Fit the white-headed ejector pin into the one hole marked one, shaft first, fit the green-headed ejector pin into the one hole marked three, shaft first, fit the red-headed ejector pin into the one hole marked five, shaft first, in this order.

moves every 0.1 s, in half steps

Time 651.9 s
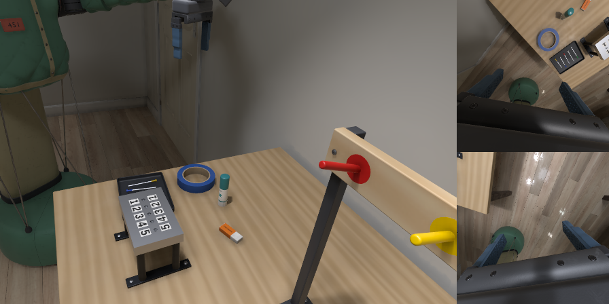C532 R358573358500600500449500414110e234503383 L481562461500600500449500414110e473525587

R498496504 L500498503
L498506497501498502500
L496518488501496502500
L495540469503488508500
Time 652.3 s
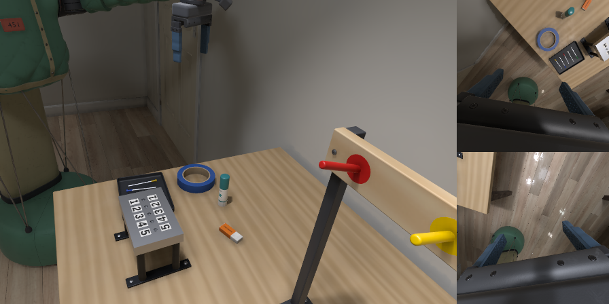C532 R358573358500600500449500414110e234503383 L480565459499600501451500413110e473526586

L494564450505480514460
L489586437508472519460
L490596434509466523460
L488598435507460527460
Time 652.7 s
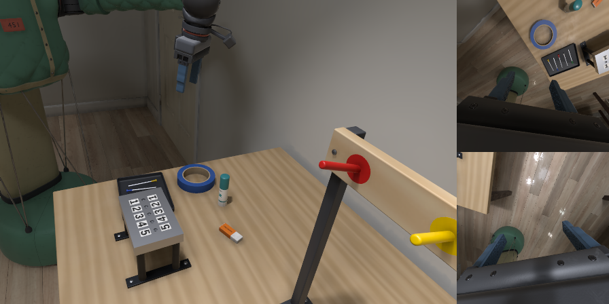C532 R358573358500600500449500414110e234503383 L479583446483598505471500404058e472535571

L486600436506456530460
R498494504 L488598438505454531468e480584423
L488600438502454533500e479586429
L489602439499456533500
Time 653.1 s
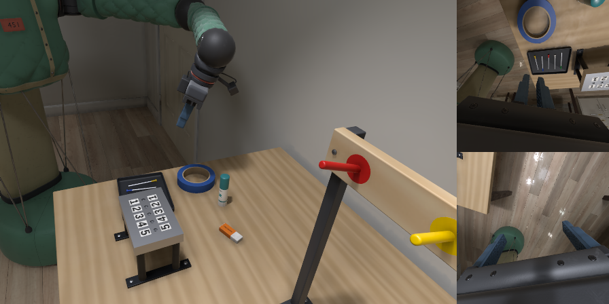C532 R358573358500600500449500414110e234503383 L476604432460592499503500400015e470551558

L486606439496456532500
L484604440494458529500
L486600446493464525500
L486590453494470519500
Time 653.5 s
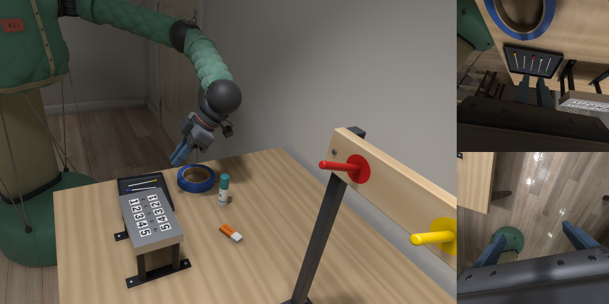C532 R358573358500600500449500414110e234503383 L474626420445582484529501404015e466570551

L487570468494480512500
L488548479495488506500
L494524492497494502500
R498496504 L497506500
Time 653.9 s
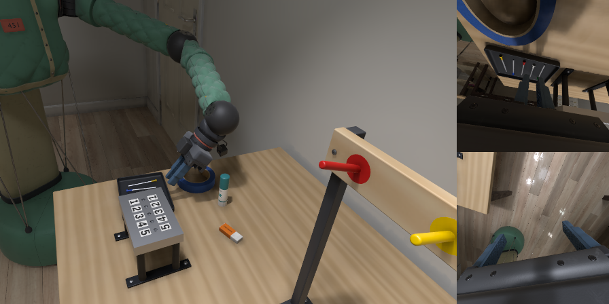C532 R358573358500600500449500414110e234503383 L472635416443579478537501407015e463579549

L500500503
hold
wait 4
L498494504
L499492506
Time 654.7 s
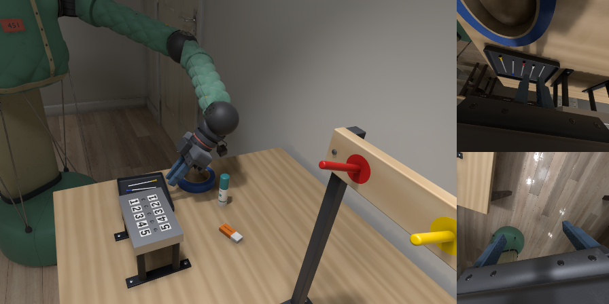C532 R358573358500600500449500414110e234503383 L472635416443579478537500407015e463579549

hold
hold
hold
L490502500498498501500
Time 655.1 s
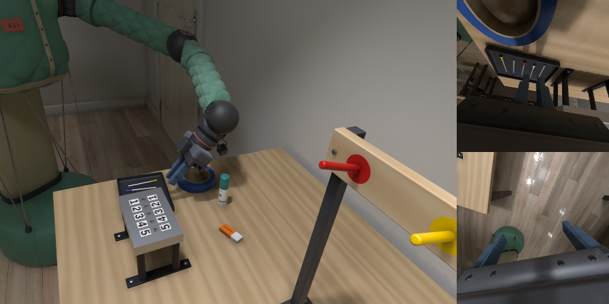C532 R358573358500600500449500414110e234503383 L472635416443579478537500407015e464579549

L482508496
L470520492
L465526488
L462532488
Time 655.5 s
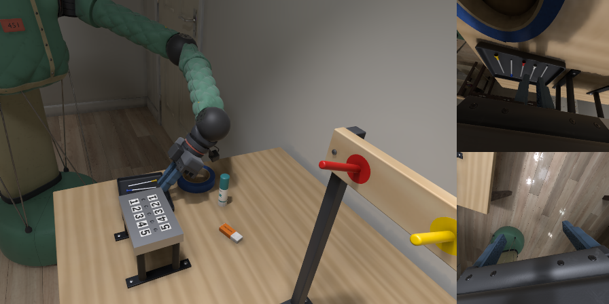C532 R358573358500600500449500414110e234503383 L466640414443579477538500407015e463581549

L466534487
L473532493
L485526496
L493516500
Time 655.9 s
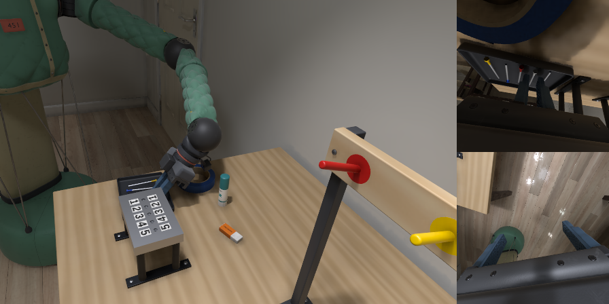C532 R358573358500600500449500414110e234503383 L462646412443579477538500407015e461585547

L497508502
hold
L500498503500498500485
hold
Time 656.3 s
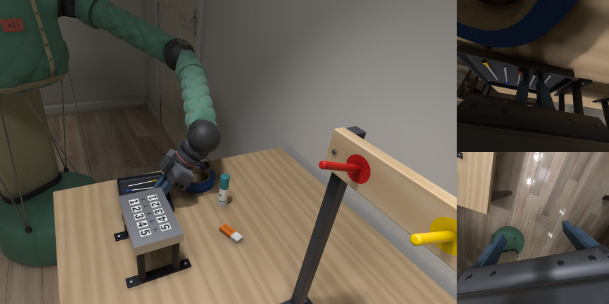C532 R358573358500600500449500414110e234503383 L461647412443579476538500408015e461586547

hold
hold
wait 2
L500480503
L498464501500502497500
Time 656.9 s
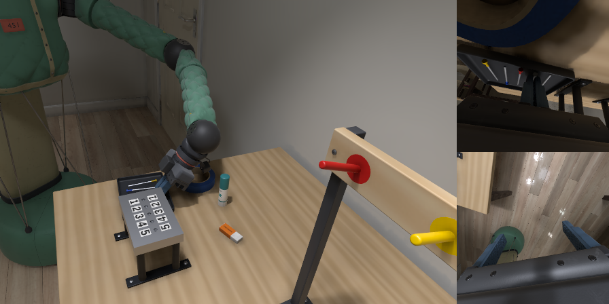C532 R358573358500600500449500414110e234503383 L461647412443579476538500408002e461586547

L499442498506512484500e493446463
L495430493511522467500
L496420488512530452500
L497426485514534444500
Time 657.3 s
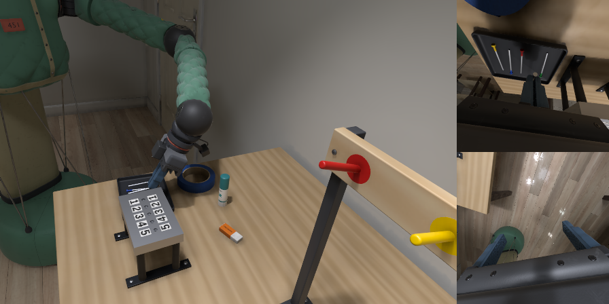C532 R358573358500600500449500414110e234503383 L461634410457590488526499403002e461570541

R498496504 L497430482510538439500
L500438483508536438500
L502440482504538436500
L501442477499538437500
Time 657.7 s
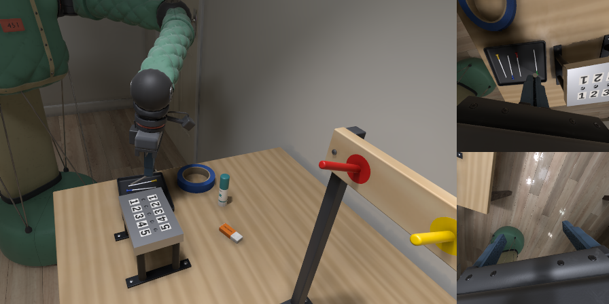C532 R358573358500600500449500414110e234503383 L461621406499600500499500400002e457549533

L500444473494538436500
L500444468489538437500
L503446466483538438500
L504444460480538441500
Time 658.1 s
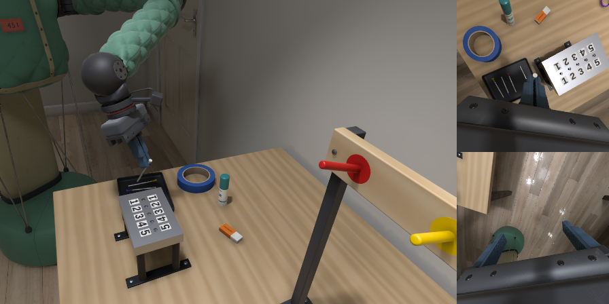C532 R358573358500600500449500414110e234503383 L462611399541590487472500404002e453532530

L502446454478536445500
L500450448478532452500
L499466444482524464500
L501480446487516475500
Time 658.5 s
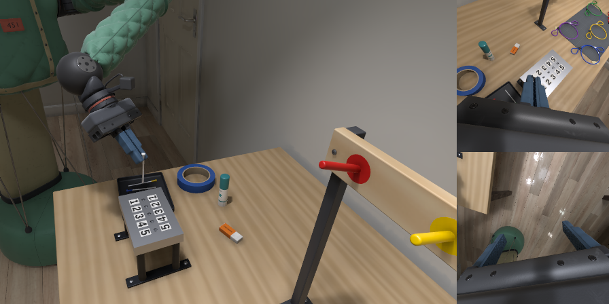C532 R358573358500600500449500414110e234502383 L462602388563569464451500413002e449524527

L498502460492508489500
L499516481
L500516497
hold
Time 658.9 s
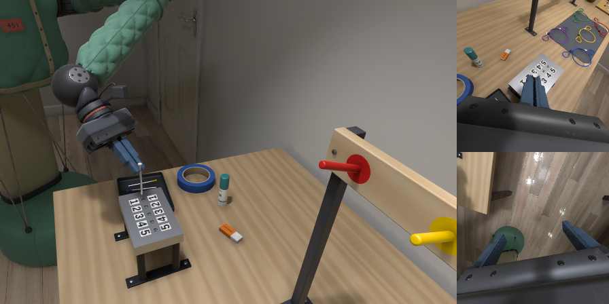C532 R358573358500600500449500414110e235502383 L462604382565564460448500415002e447526523

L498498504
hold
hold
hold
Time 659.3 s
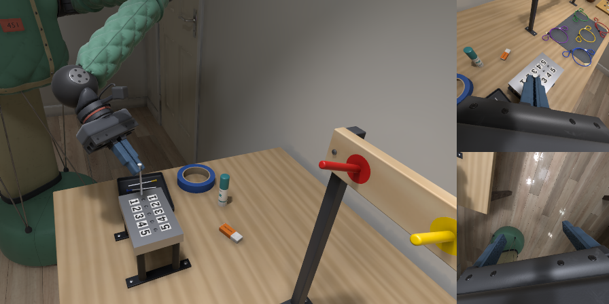C532 R358573358500600500449500414110e234502383 L462604382565564460448500415002e447526523

hold
L500496503
L500496503
hold
L500496503499500498500
L500494503499500496500
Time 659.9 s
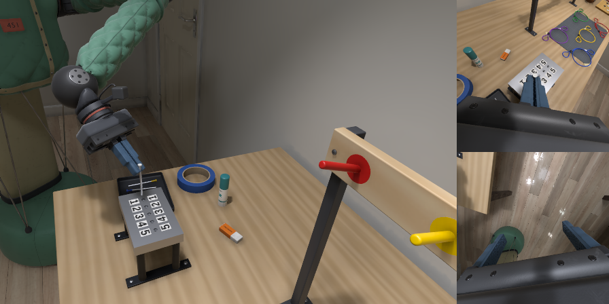C532 R358573358500600500449500414110e234502383 L462604382566564460448500415002e447526523

L501494502497500492500
L501498502497500492500
L501502502495500493500
L500504503
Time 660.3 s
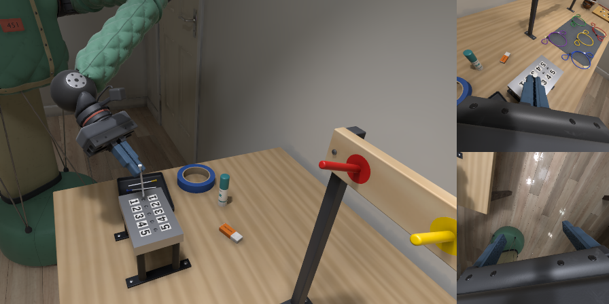C532 R358573358500600500449500414110e234502383 L462605382568560458448500415002e446526522

hold
hold
hold
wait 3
L501498504502500503500
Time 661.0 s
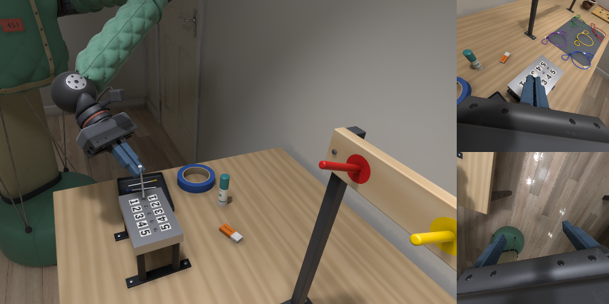C532 R358573358500600500449500414110e234502383 L462605382568560458448500415002e446527522

L502502503506500508500
L504504502507500510500
L501506502
L498506501
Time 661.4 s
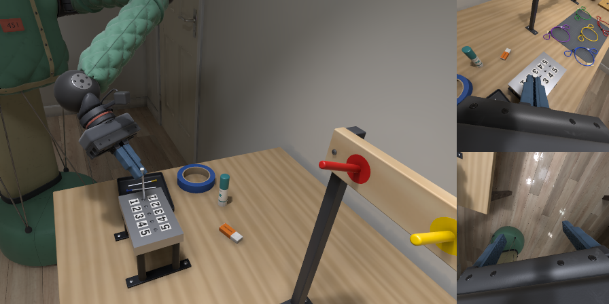C532 R358573358500600500449500414110e234502383 L463607382565565461448501415002e447528522

L497506502
L500506503
L500506503
L500508503
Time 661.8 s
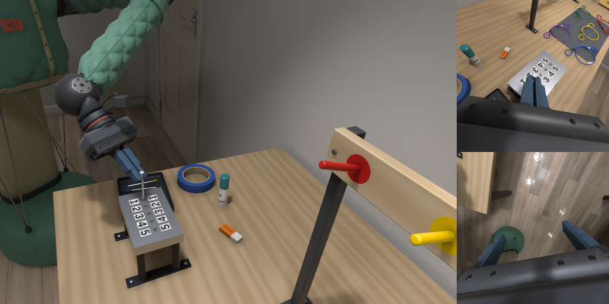C532 R358573358500600500449500414110e234502383 L463609381565565460448501415002e447529522

L500508503
L501508504
L501508504
L501510504
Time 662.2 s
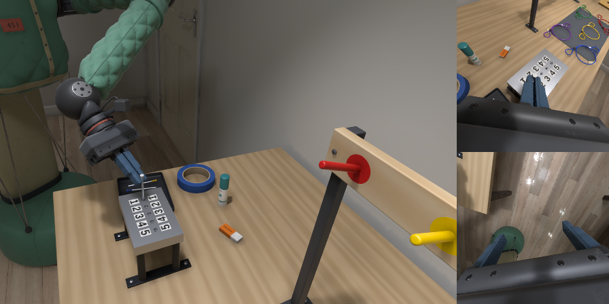C532 R358573358500600500449500414110e234502383 L463611382566564460448500415002e447530522

L500512503
L500512503
L500508503
L501508504498500501500
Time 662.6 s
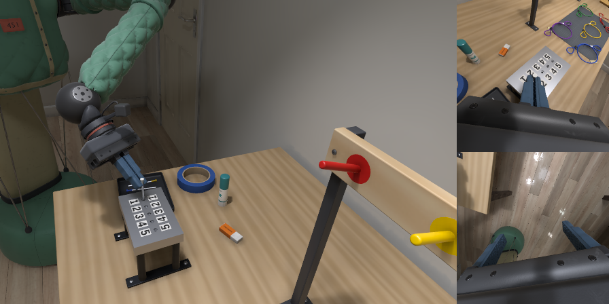C532 R358573358500600500449500414110e235502383 L463613382566564460448500415002e447532521

L501510504
L501510504500500500500
L500510503
L500508503
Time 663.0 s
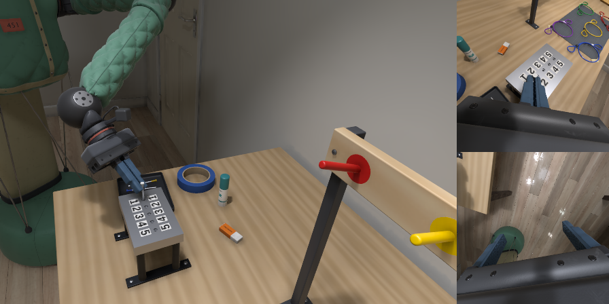C532 R358573358500600500449500414110e234502383 L463616382565564460448500415002e447533521

L500506503499500498500
L500506503
L500506503
L500506503
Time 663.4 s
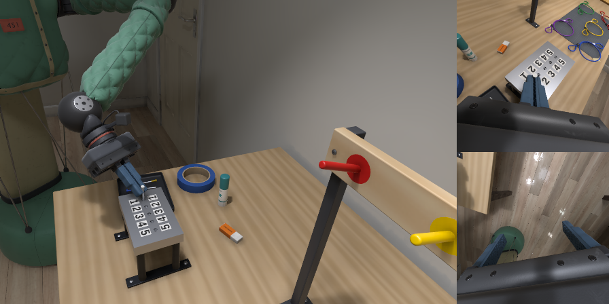C532 R358573358500600500449500414110e234502383 L463618382566564460448500415002e447534521

L500506503
L500504503
hold
L500498503
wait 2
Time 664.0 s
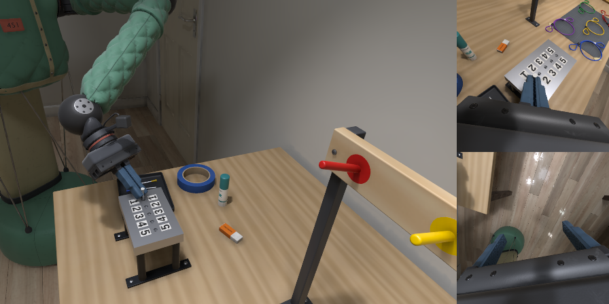C532 R358573358500600500449500414110e234502383 L463620382566564460448500415002e447535520

L500496503500500500513
hold
hold
hold
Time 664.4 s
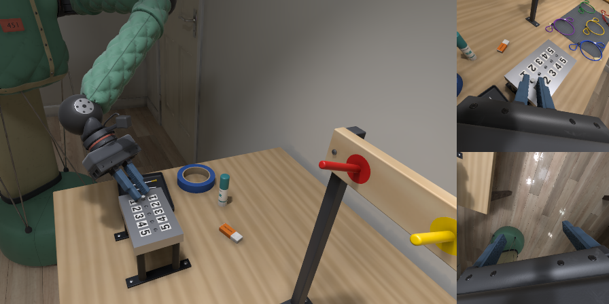C532 R358573358500600500449500414110e234502383 L463620382566564460448500415015e447535520

hold
hold
hold
L498488504501494502500
L496480505502486506500
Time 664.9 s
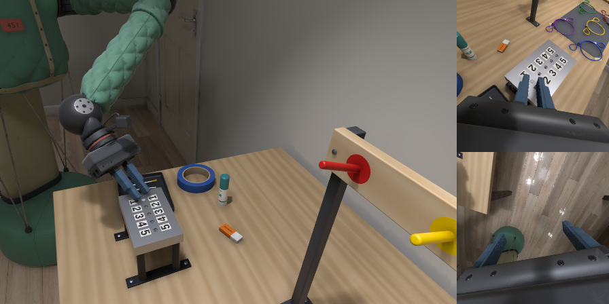C532 R358573358500600500449500414110e234502383 L463619382566564461449500414015e446535520

L491476509504468512500
L485480513507448520500
L479490515509434526500
L477496516506428530500
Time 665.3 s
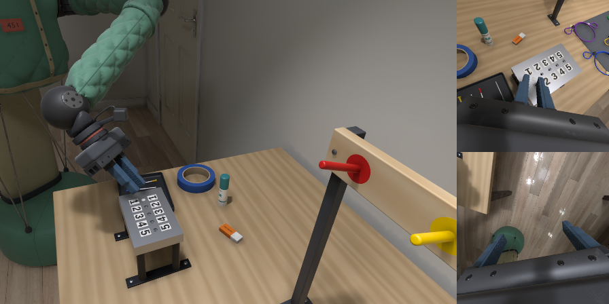C532 R358573358500600500449500414110e234502383 L461616383567572480473499404015e440537513

L480502517502426530500
L483504517498426528500
L483506517495426528500
L484506516491426529500
